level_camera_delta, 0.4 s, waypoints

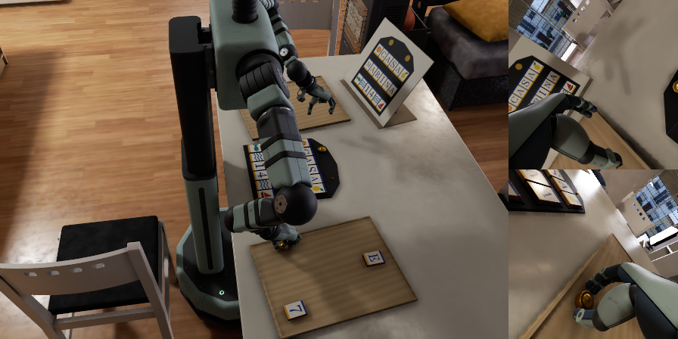R 92 1148 773, 0 100 0, 96 0 29, 32, tips 13 17 104, 20 62 105, 5 62 105, -8 34 55. L 248 1085 1316, 1 100 -1, -99 1 -12, 67, tips 12 1 105, 20 -79 106, 5 -79 106, -8 -34 55. Base. Camera 1170, 0 73 69, 100 0 0

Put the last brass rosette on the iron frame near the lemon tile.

R501500500500500500476t501512498i499493499m500493499r500500499 L495475614500517501501t500500500i500500500m500500500r500501500 B500500500
